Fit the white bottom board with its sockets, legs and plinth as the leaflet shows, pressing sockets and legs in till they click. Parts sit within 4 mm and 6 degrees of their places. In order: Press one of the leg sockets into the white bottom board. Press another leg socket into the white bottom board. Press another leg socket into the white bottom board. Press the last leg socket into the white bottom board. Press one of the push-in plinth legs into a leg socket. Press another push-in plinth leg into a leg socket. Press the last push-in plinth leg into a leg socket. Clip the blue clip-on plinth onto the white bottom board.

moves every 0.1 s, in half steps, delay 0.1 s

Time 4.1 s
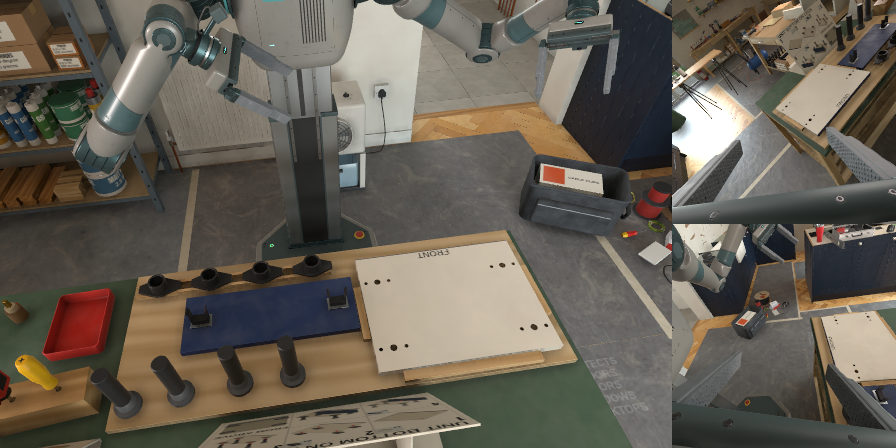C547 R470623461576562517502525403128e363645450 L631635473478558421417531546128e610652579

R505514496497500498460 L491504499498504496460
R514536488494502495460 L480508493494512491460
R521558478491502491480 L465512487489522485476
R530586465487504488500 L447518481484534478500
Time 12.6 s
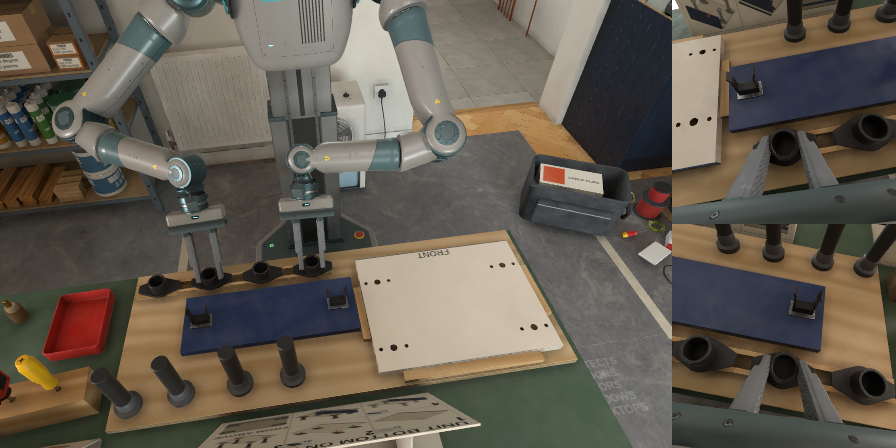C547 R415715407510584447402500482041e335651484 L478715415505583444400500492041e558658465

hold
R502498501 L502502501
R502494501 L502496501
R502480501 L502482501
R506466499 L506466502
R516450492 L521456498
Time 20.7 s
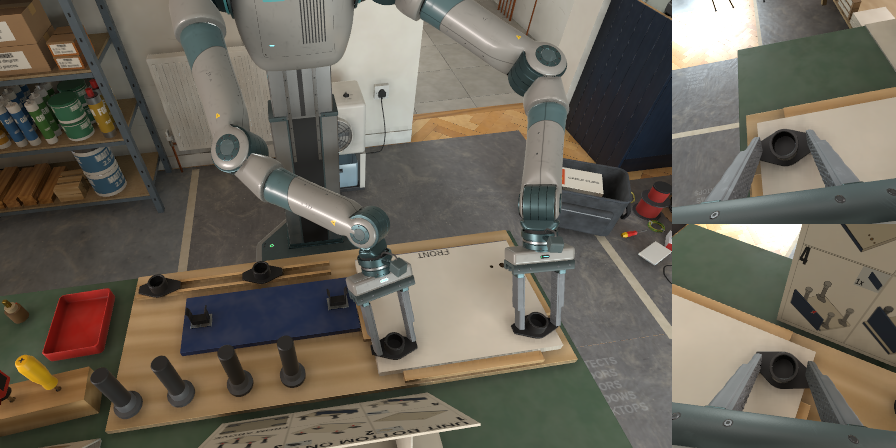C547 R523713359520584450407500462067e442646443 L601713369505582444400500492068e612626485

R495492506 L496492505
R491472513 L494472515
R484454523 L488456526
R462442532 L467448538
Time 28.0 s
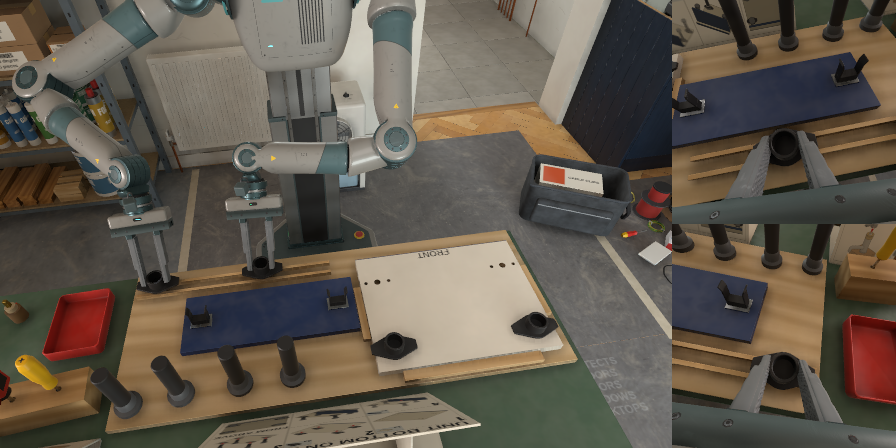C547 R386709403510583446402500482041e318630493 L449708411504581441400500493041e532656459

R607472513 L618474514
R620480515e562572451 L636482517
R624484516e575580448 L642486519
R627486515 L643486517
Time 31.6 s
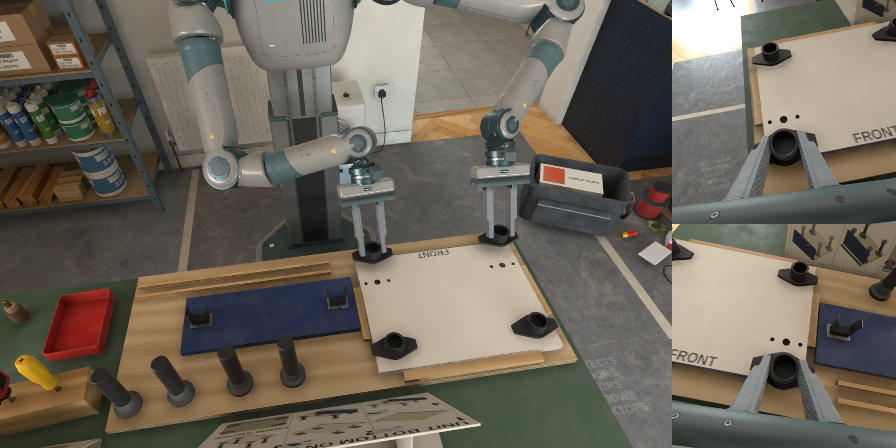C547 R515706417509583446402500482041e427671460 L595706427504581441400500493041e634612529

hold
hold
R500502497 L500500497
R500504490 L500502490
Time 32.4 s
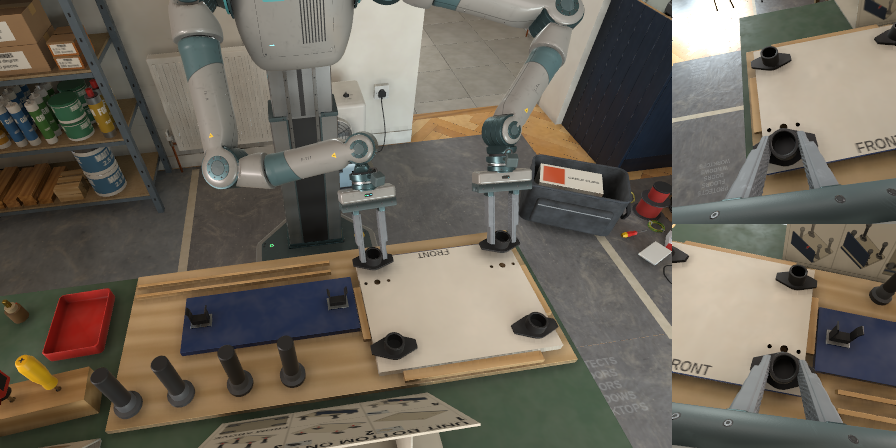C547 R516707411509584446402499483041e427670459 L595707421504581442400500493041e633613526

R509518447 L503518445
R503518468 L502518467
R501516486 L498516486
R498514496 L498514496
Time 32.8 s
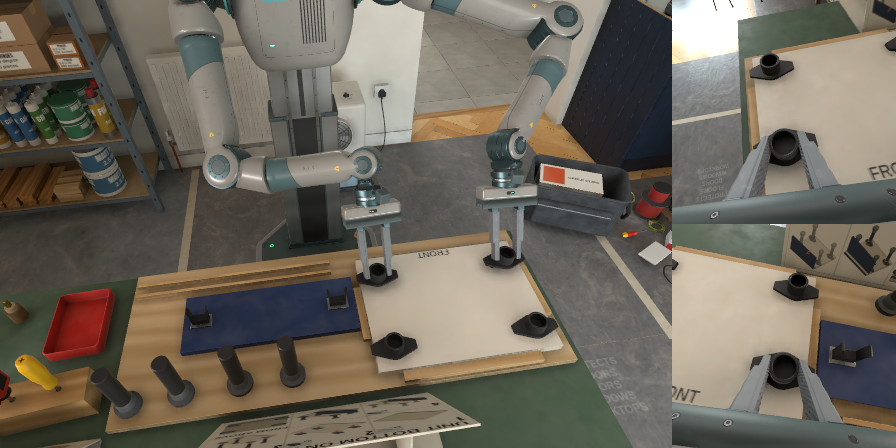C547 R517710403509584446402500482041e429667456 L596710412504581442400500493041e631617518

R497512500 L497512500
R496510502
L499506502
hold
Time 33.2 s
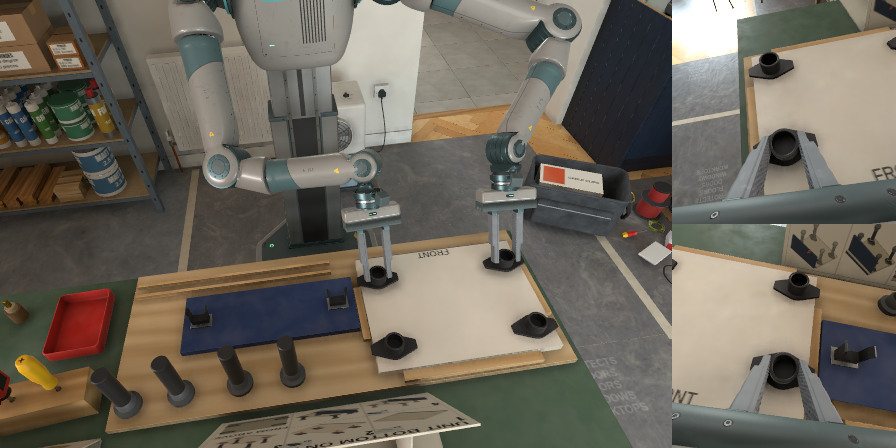C547 R517712402510583445402500482041e429667457 L596711412504581441400500493041e630618517

hold
hold
R496508502 L499506502
R496514502 L499512502
R496522502 L499520502
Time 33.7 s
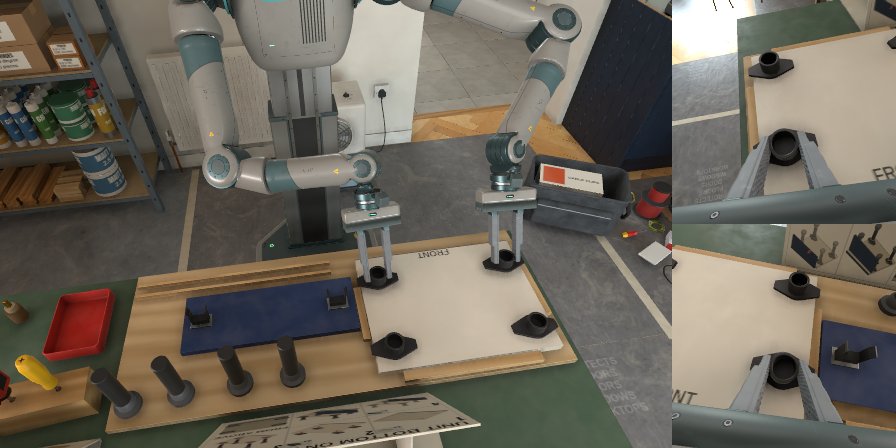C547 R517712402510583445402500482041e428668457 L596712412504581441400500493041e630618517

R496530502 L499528502
R496538502 L499536502
R496540502503502502500 L499538502
hold
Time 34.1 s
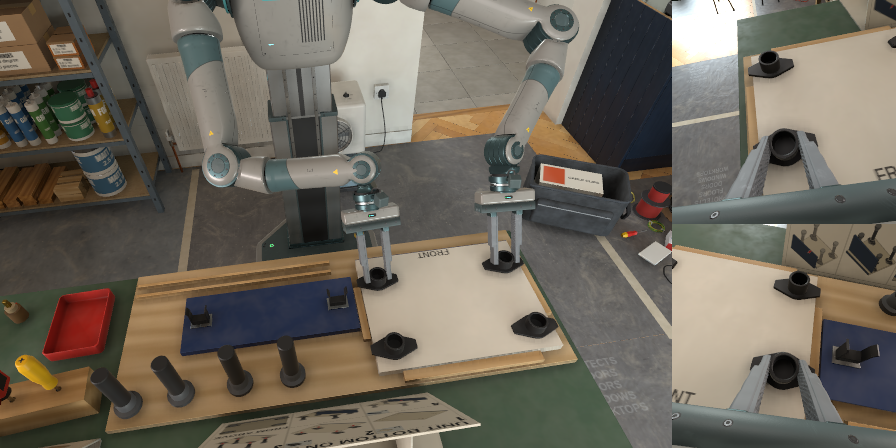C547 R517714402510582444402500482041e428668457 L596714412504580440400500493041e629620517

R496528502 L498526503
R496520502 L498518503
R496510502 L498508503
R496504502 L498502503
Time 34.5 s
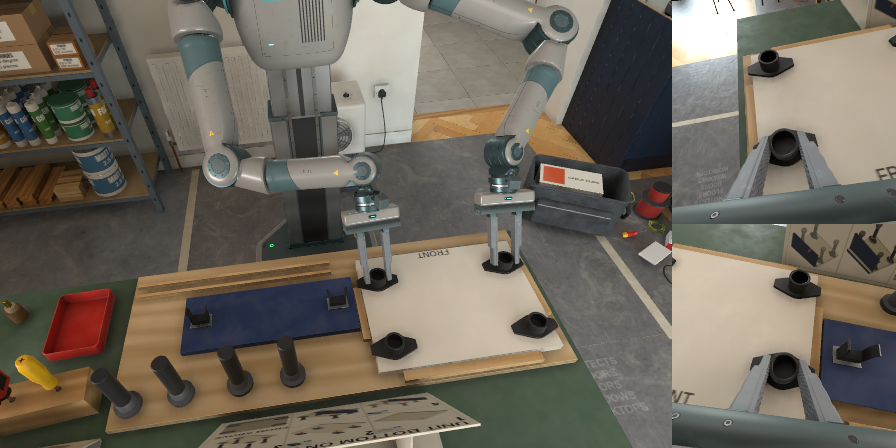C547 R518714402510582444402500482041e429668457 L596714412504580440400500493041e629620517

R496498502 L498496503
hold
hold
hold
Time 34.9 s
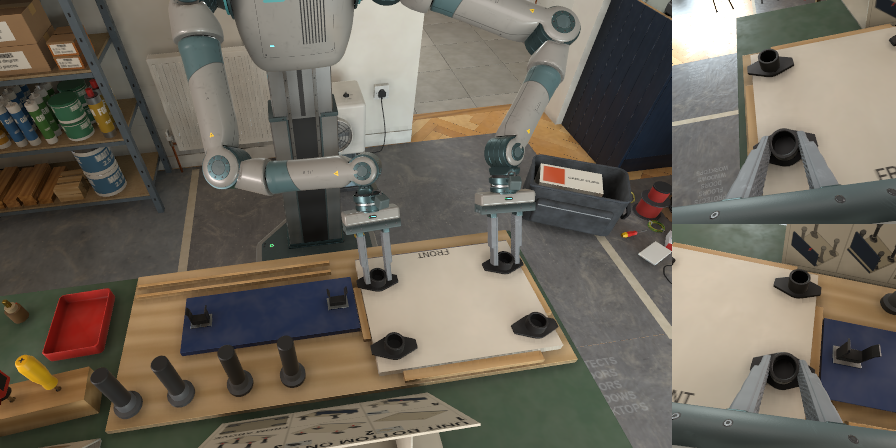C547 R518714402510583445402500482041e428668457 L596714412504581441400500493041e630619517

hold
L498498503500500500500
hold
hold
R496498502502502501500
R496498502502502501523 L498498503500500500523
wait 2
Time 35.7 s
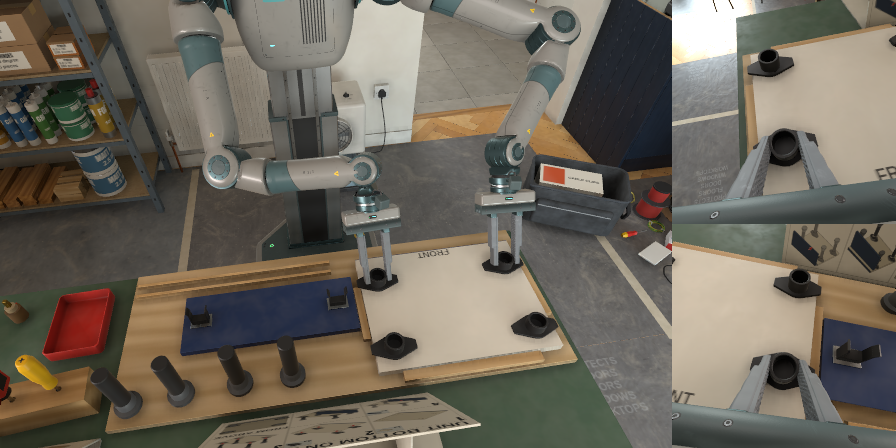C547 R517714402510583445402500482046e428668457 L596714412504581441400500493043e630619517

hold
R499502502
R498500503 L499498502
R498494506 L498492506
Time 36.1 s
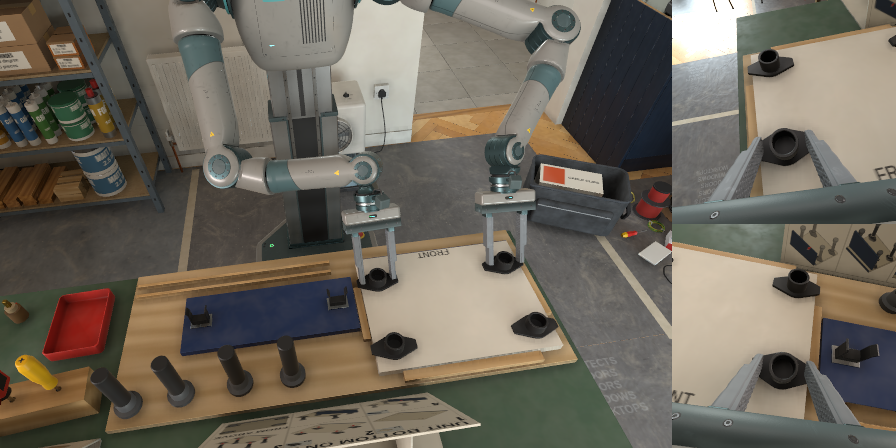C547 R517713402509584446401499483064e429668457 L596713412504581441400500493064e630619517

R496478512 L498476513502500501500
R492460519 L494458523
R476442512498498499500 L487440528500500507500
R457436498 L475430534499500514520
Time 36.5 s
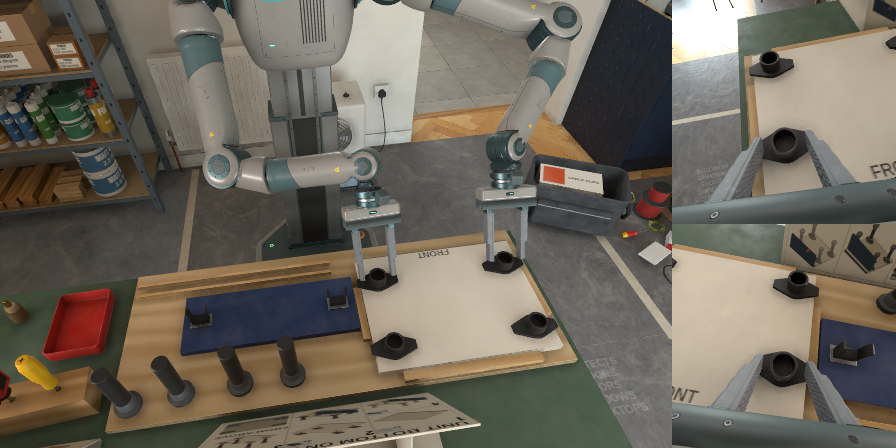C547 R517710403509584446401500483064e428667456 L596710414504581441400499493064e631617519

R431438472497498500500 L463428530498500523500
R409446449496498499500 L452432525497498532500
R397452431496496499500 L445436522496498539500
R393456423496496499500e402474471 L442438519495498541500
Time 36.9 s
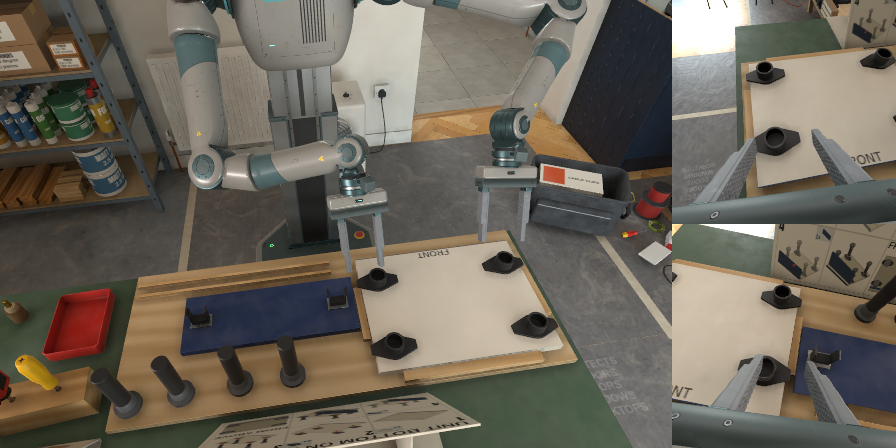C547 R507700400510583444402500482064e419664452 L591698419495580440401488492084e634610526

R396458415496496499500 L443438518495498541500
R402460407494496498500 L442438519496498544500
R409462400494496498500 L442436519496498544500
R414464394494496498500 L442436519496498544500
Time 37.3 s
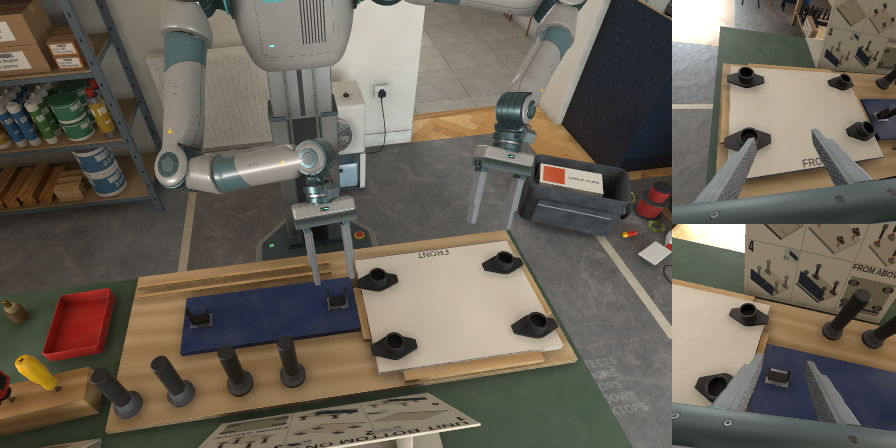C547 R490692386512581443402500479064e403659447 L581687422477575438407464491084e635606532

R416464390494496498500 L443436518495496541500
R418466391494496498500 L444438519495496541500
R425468402e457462484 L448442517496498536500
R435472416496498499500 L455450514497498532500
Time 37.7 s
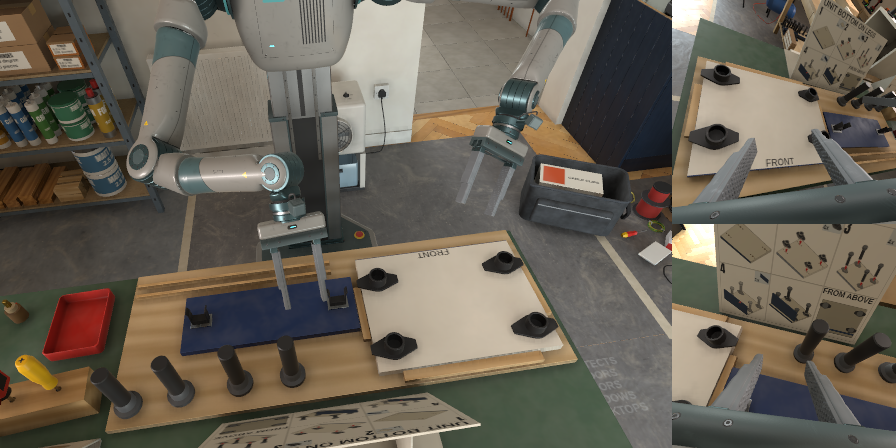C547 R474686365514579440403500477064e390650442 L571675425459564436421440491084e636601539

R453480442 L467464511497500525500
R470488463 L480480508
R486494482498498499500 L489490505500500507500
hold
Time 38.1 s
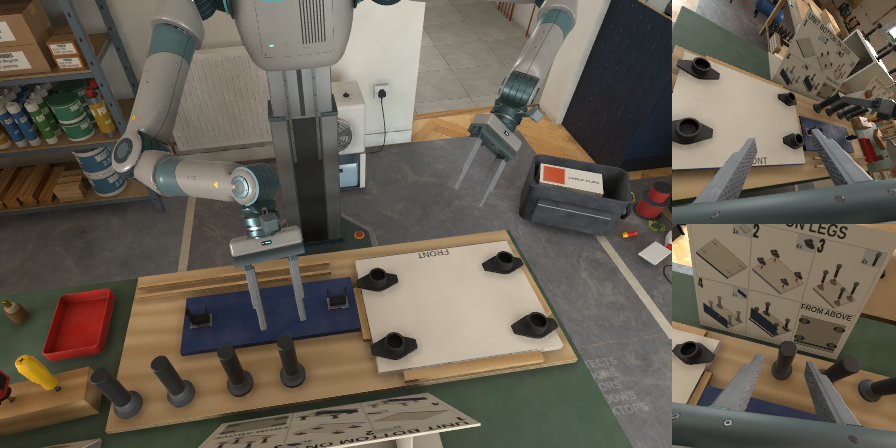C547 R467682356515578439403500476064e387647441 L566670426451558435429430491084e637600540

hold
hold
hold
R499504502
R498508499
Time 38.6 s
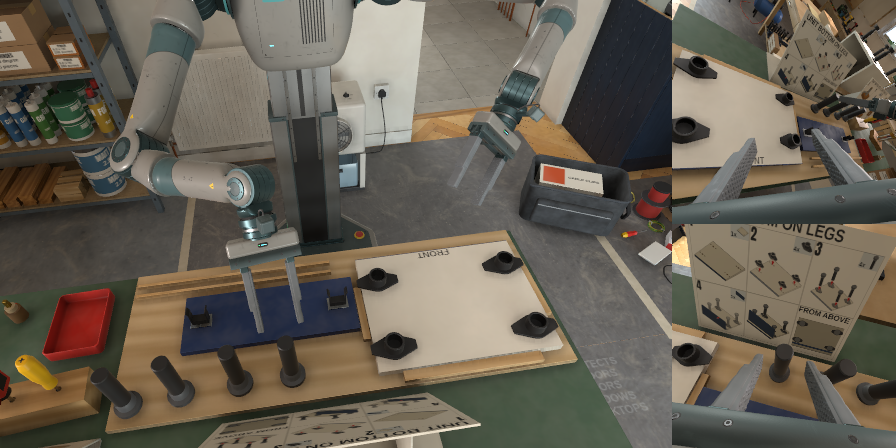C547 R467682355516578439403500475064e386647441 L566669427451557435430429491084e637600540

R501516491
R505526484
R507540473
R509548467
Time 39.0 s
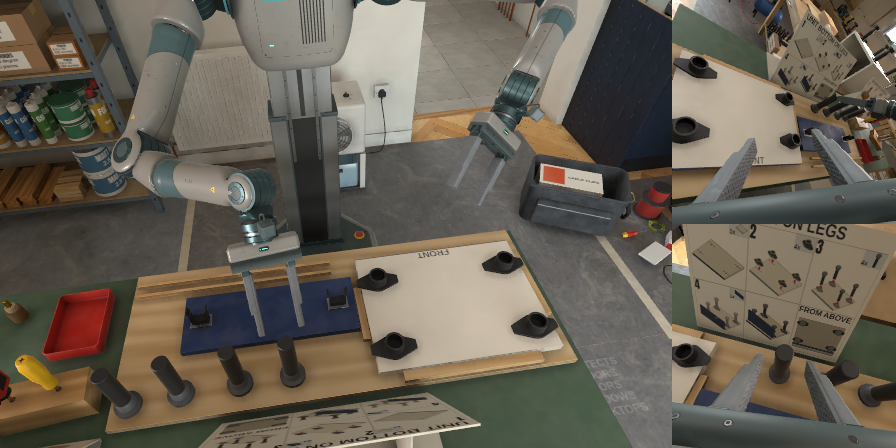C547 R467684353516578439403500475064e387647441 L566669427451557435430429491084e637600540

R508546469
R504536474498500499500
R503524482
R501514491
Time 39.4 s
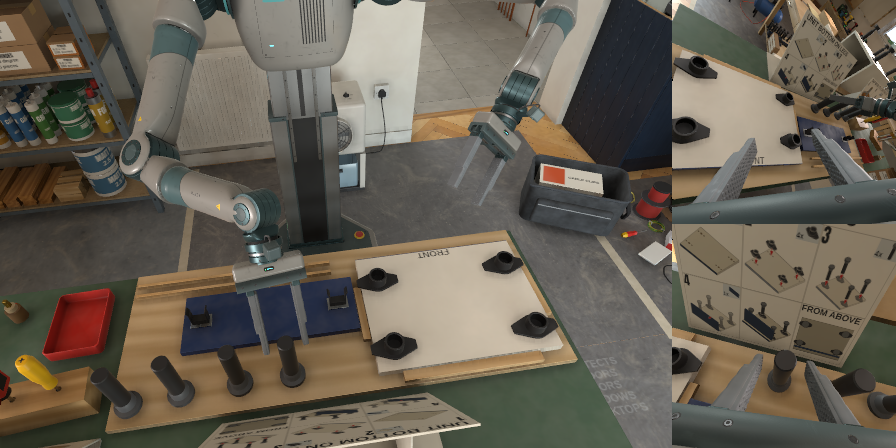C547 R469692348515578439403500475064e392648441 L566669426451558435430429491084e637600540

hold
hold
hold
R497500500500500500460
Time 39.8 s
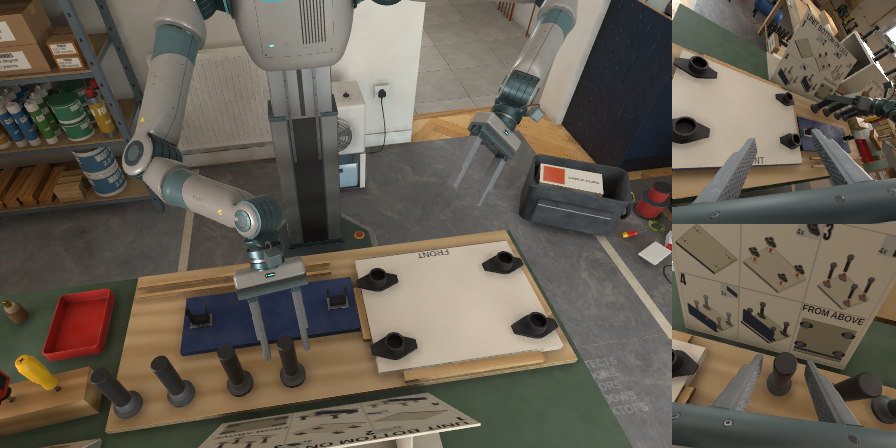C547 R469693346516578439403500475064e393649441 L566669427451557435430429491084e637600540

R497500500500500500460
R497500500500500500460
R499502502500500500469
hold
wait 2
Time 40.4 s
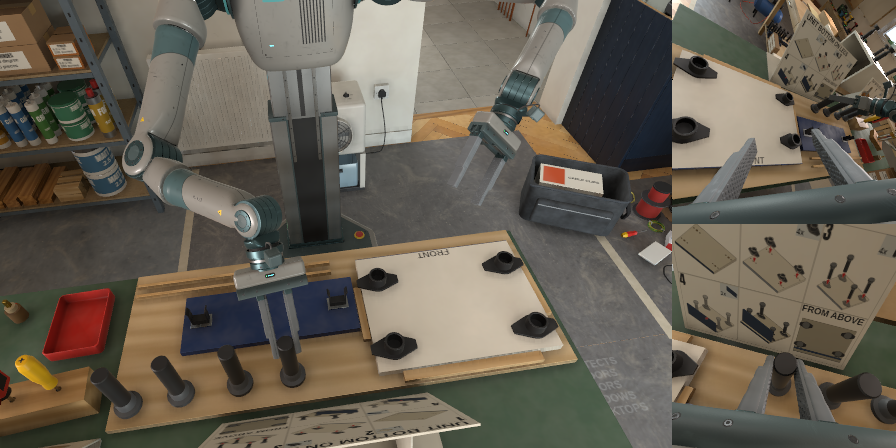C547 R469693346515578439403500475030e393648441 L566669427451557435430429491084e637600540

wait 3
R498498503 L494500501499500502500
R498492503 L490498500500500503500
R499480504501502498500 L481494499504498505500
R500466507502502494500 L470490498506496509500
R502460518507506487500 L455484494509494514500
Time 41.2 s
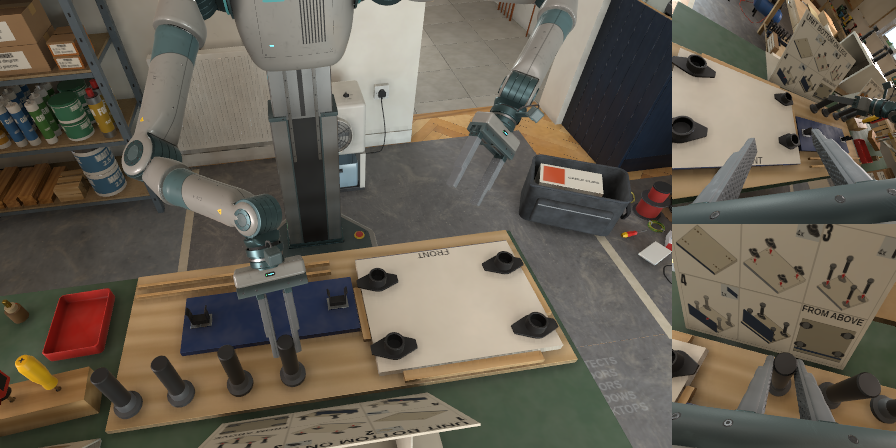C547 R469692346516578439403500475030e393648441 L565669426450557435431428490084e637600540

R503460530512510479500 L444480492512492518500
R505466541518514471500 L439478488513492519500
R508472547520516465500 L437478489515492521500
R509476553523516462500 L437478489514492522500
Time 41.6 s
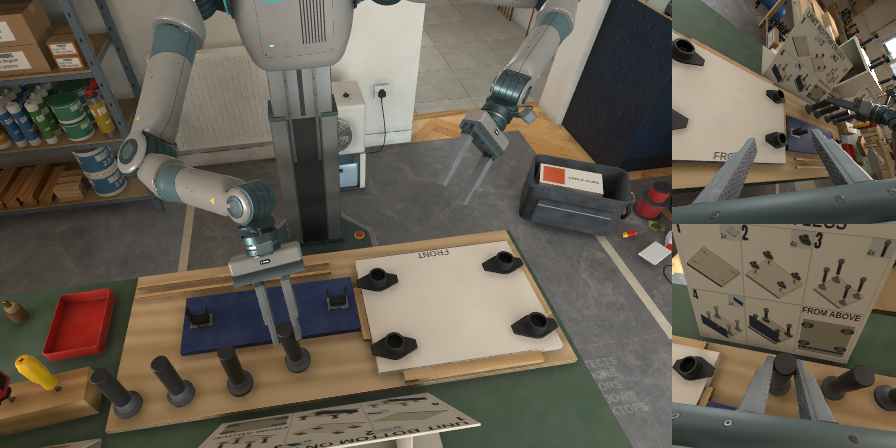C547 R470685351522580444403514482030e389648441 L556665424447556437440422481084e636603534

R510476554524518460500e481528523 L437476489514492522500
R510476554524518460500 L437478489514492522500
R510476554524518460500 L435476490514492522500
R510476551524518460500 L435478490514492522500
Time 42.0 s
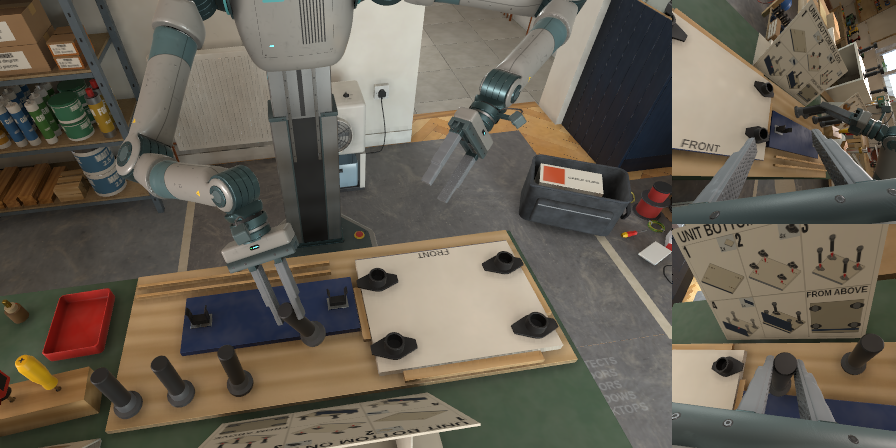C547 R472681359534580451407535494030e387652444 L546662422443555439450418473084e635606529

R510476551524518460500 L437478489514490522500e490514456
R510476551523518462500 L437478489515492521500e488518455
R510474554523518462500 L437476489515492521500e487522456
R511474553524518460500 L435476490514492522500e484526457
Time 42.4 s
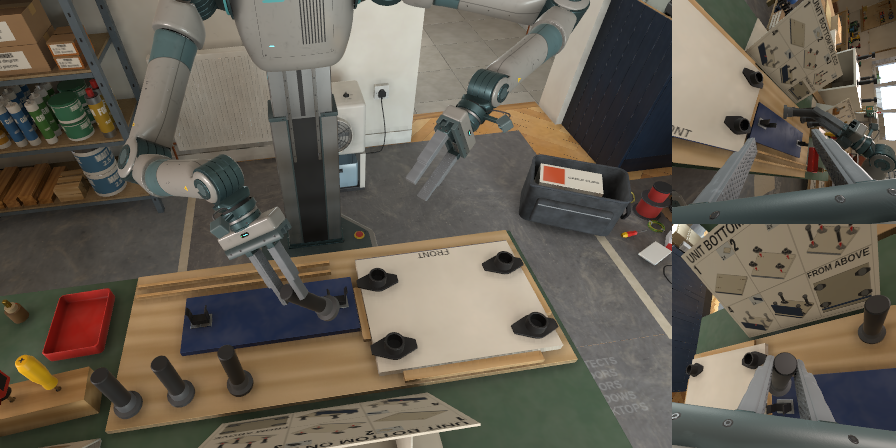C547 R474677368547577457417556510030e383657449 L536658420439552440463415464084e633609522

R511474553524518460500 L435478490514492522500
R510474551524516460500 L437476489514492522500
R510472551524516460500 L437476489514492522500
R510472551524518460500 L439476488514490522500
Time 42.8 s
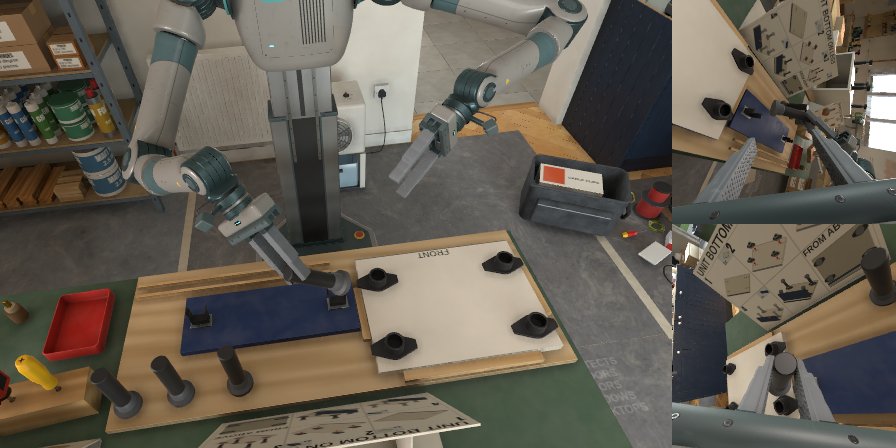C547 R476672377561569462436572528030e381664457 L524653418435549442477414454084e630614513

R510472551524518460500e502544548 L438478490514490522500
R510470551523518462500 L438482487515492521500
R510470551523518462500 L437488482513492519500
R509470549524518460500 L440500474513492519500
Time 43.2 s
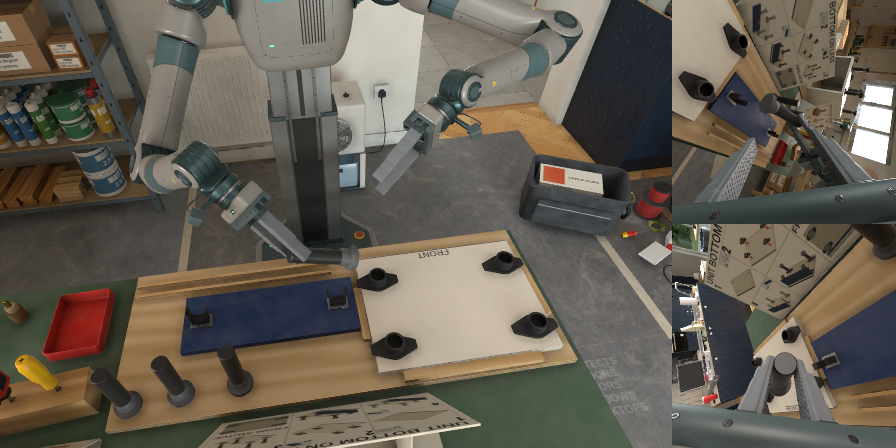C547 R478667386572559464458579545030e381672466 L514650415432545442491417446084e625621505

R508472547524518460500 L440512467512492521500
R507472545521516461500 L441522462513492519500
R507474542519514467500 L440528457510492517500
R505480534514512473500 L438532453508494513500
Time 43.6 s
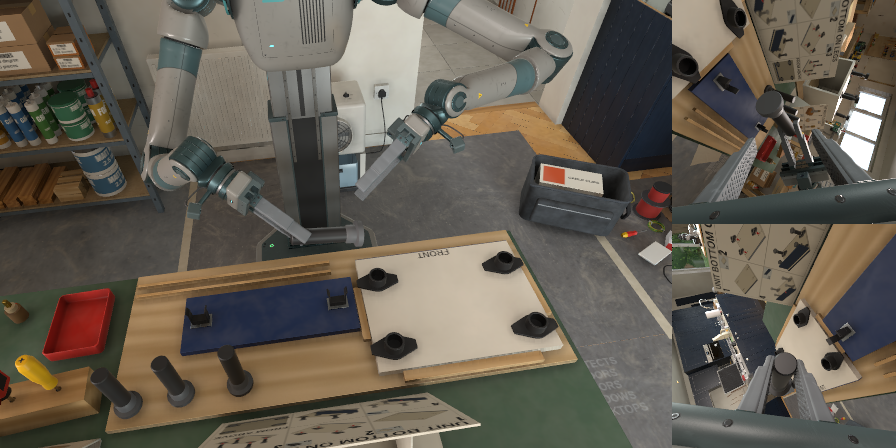C547 R479662392579548463478579557030e381677473 L505651410430542443501420440084e620627499

R502486524510508483500 L436536452506496509500
R501494513505504489500 L441534455
L448530463
L464520474
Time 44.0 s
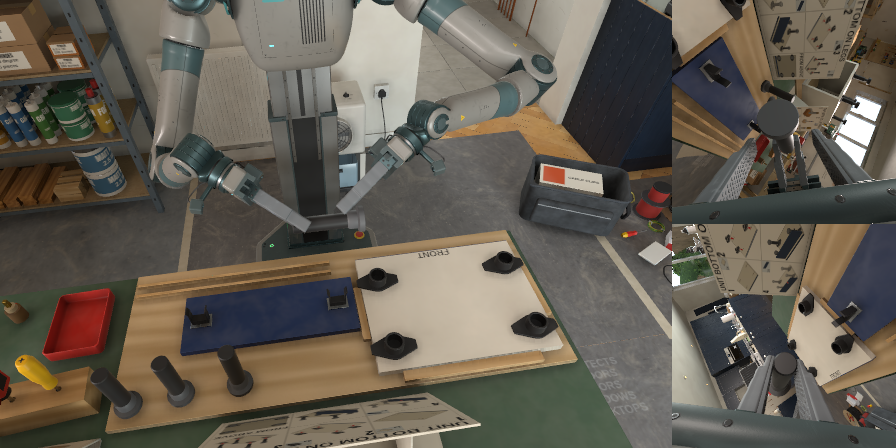C547 R480660397583541462492577564030e383681479 L493657401429540443508423436084e609638489

L479512488
L492506494
hold
R500500503
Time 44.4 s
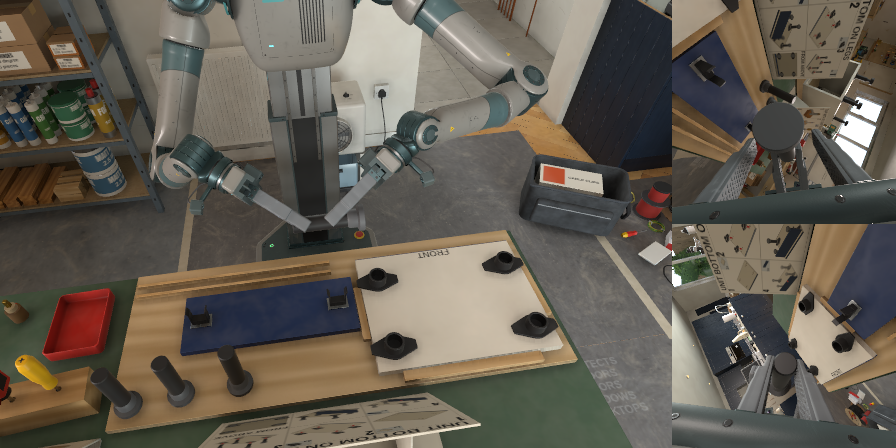C547 R480660397583540462492577564030e383681479 L490659398429540442508423436084e606639487

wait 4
L499500504
hold
hold
hold
L499502502500500500460
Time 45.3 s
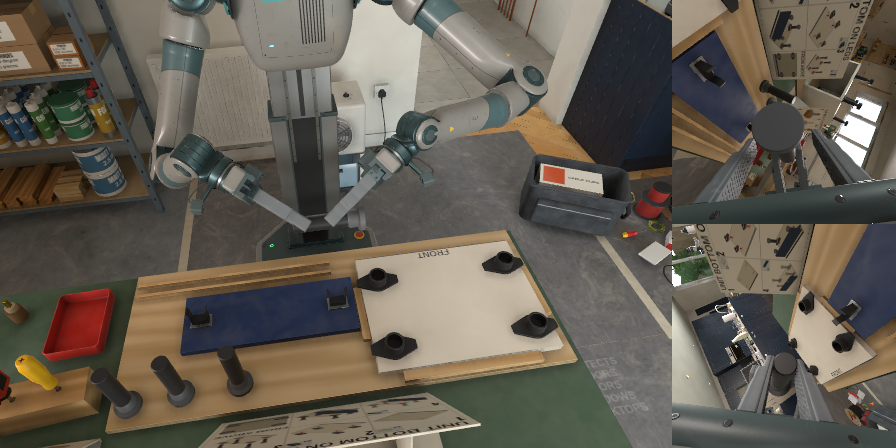C547 R480659397583540462492577564030e383681479 L490659398429540442508423436084e606639487

L499502502500500500460
L499500502500500500460
L500500503500500500460
L500500503500500500465
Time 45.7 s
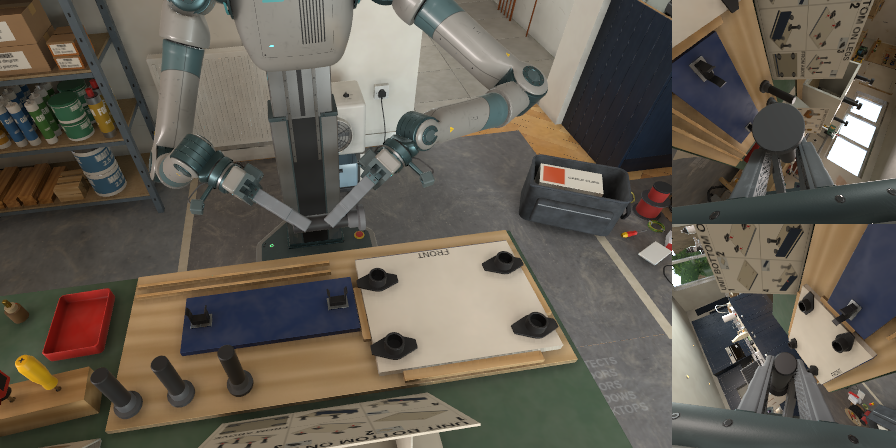C547 R480659397583540462492577564030e383681479 L490659398429540442508423436031e606639487

hold
R499502502500500500533
hold
hold
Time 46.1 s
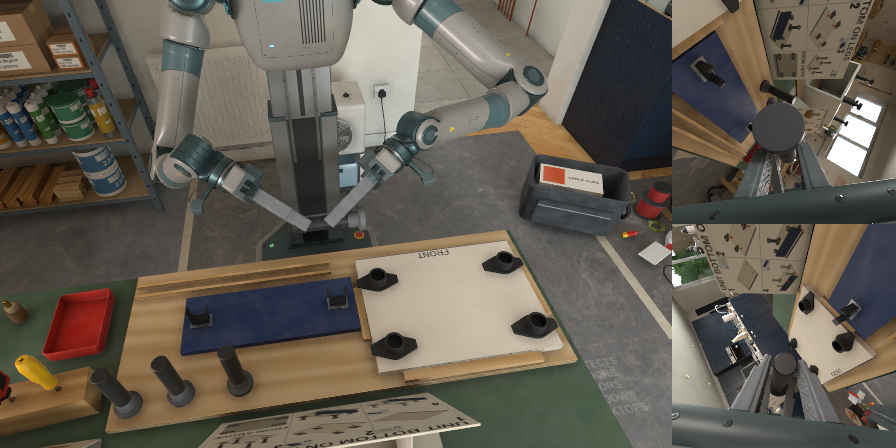C547 R480659397583540462492577564054e383681479 L490659398429540442508423436030e606639487

hold
R498500503
R494498505e503502502 L503500502
R488496506 L512500504498500499500
R476492510498498503500 L532504501499502494500
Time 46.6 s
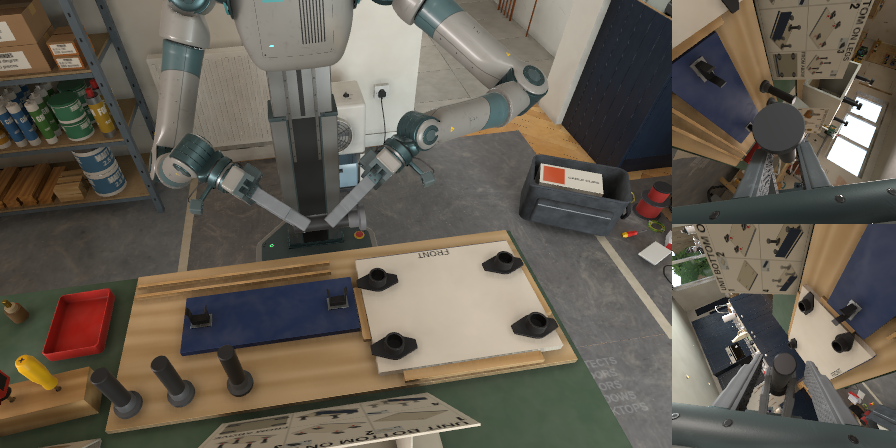C547 R480659397583540462492577564063e383681479 L490659398429540442508423436030e607639487

R463490507494498508500 L554508497497502488500
R455498497490494517500 L575514488496506478500
R455508484487490525500 L591520484496508468500
R459518471484486533500 L599522475495510462500
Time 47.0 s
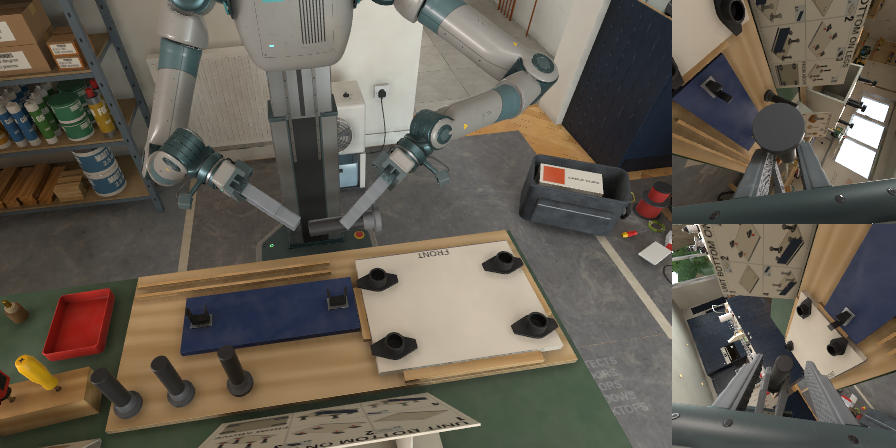C547 R473659397581545462484579560063e376678477 L502661397432547443498422438030e613630489

R464526461480484538500 L603526473496510458500
R464528457479484539500e479454448 L604526472496510455500
R466528455478484541500 L603526473496510455500
R466528455478484541500 L604524472494512454500
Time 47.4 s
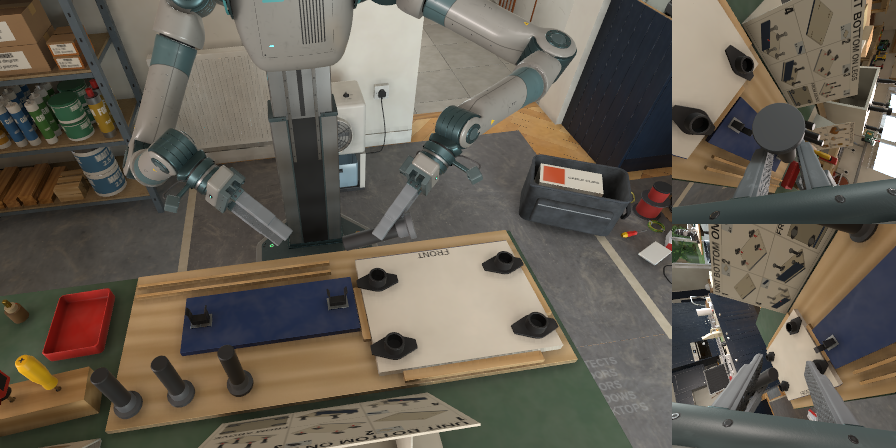C547 R467663390573558463461579548063e372670469 L519665392442561446474423441030e618618489

R466528455478484541500 L604524472494512454500
R464528454478484541500 L605524470496510455500
R464528454478484541500 L604524472494510456500
R464528454480484542500 L605522470494510456500
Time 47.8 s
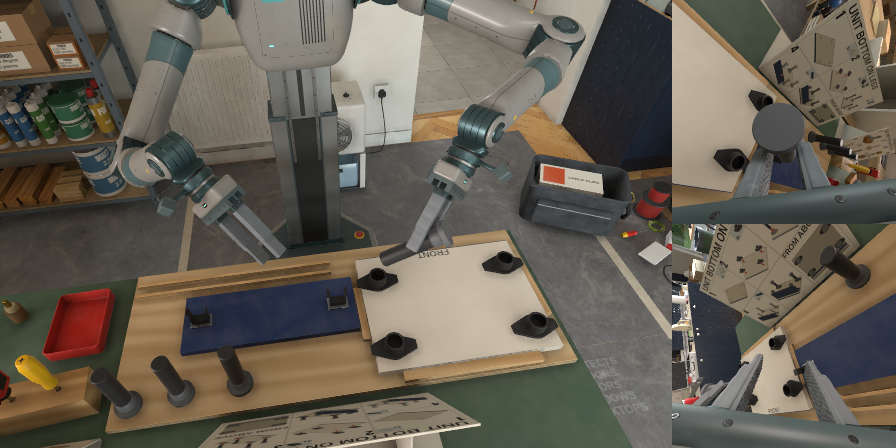C547 R462667383563568462441573535063e370664463 L535669387454571447454430445030e619613488

R464526454478486541500 L605522470493510455500
R465526453478486541500 L605520470494510454500
R465526453479484539500 L605520470494510454500
R465524453479484539500e505470472 L605520470494510454500e498478489
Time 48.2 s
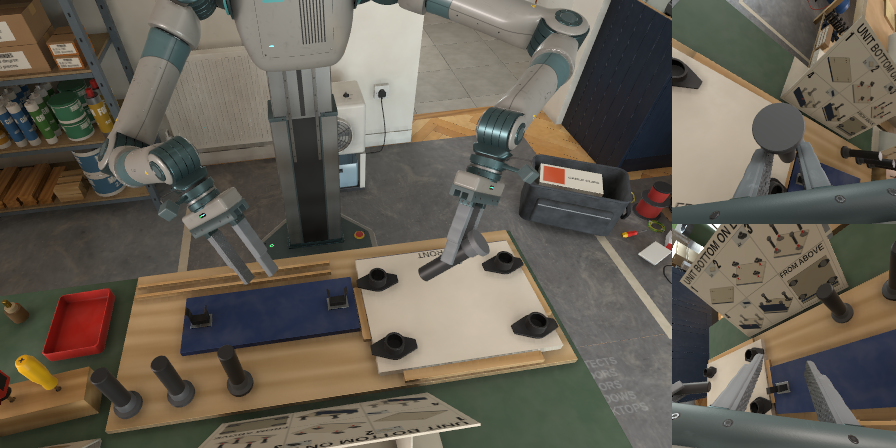C547 R456672375549577458423560520063e368658457 L553673381471579446434443452030e619609488

R462524453478484541500e506474475 L605520470496510455500
R462524453478484541500 L605520470494510456500
R464524451478484541500 L605518470493510455500
R464522451478484541500 L608518470493510455500
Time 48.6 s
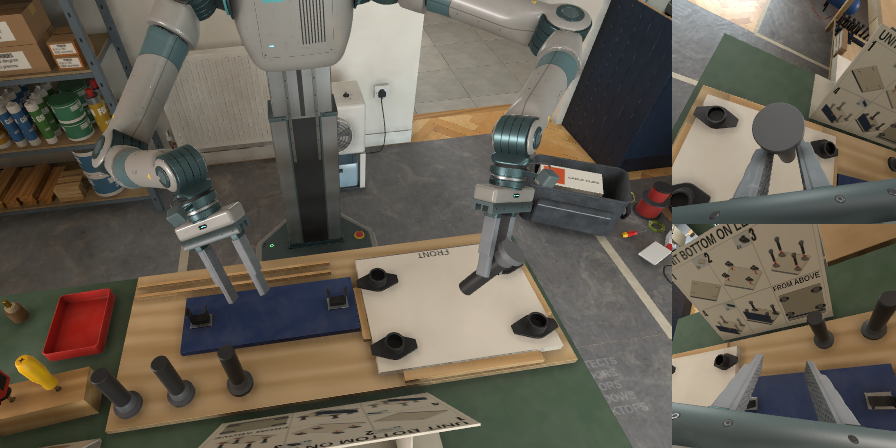C547 R450676366534581452409542505063e369653452 L571676376488583445418461458030e619606486

R465522453478484541500 L607516468494510454500
R464520451478486541500 L605516470494510454500
R465520453479486539500 L603514471494510456500
R469518458480486535500 L592514475494510461500
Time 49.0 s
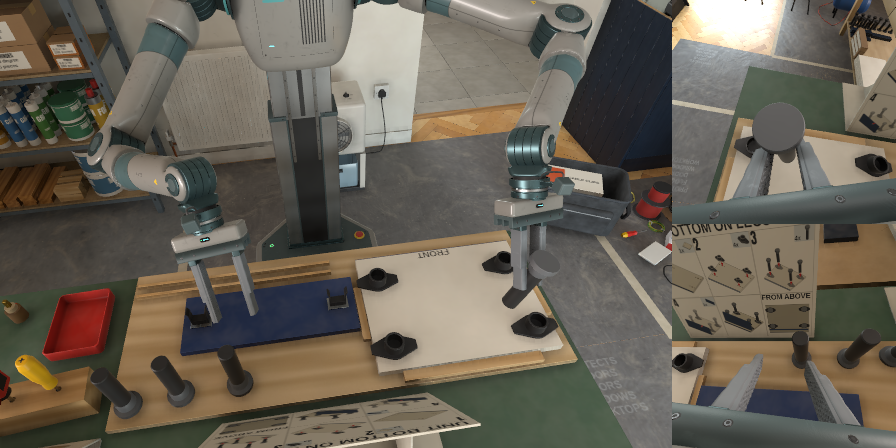C547 R445679357519581445402518493063e370649449 L589679370507582443408482465030e618606485

R475514467485488528500 L577510479496508468500
R481510479489492519500 L552508486496506478500
R488506489492496511500 L530504492498502486500
R492504494
